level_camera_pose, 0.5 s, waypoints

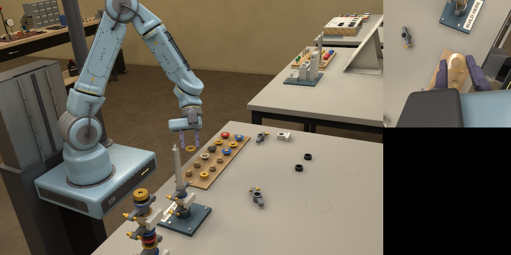R -34 528 982, 5 75 -66, -100 0 -7, 33. Base. Camera 666, -4 43 90, 100 9 0
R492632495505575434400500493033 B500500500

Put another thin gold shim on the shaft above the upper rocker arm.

R485601458491574434401500514025
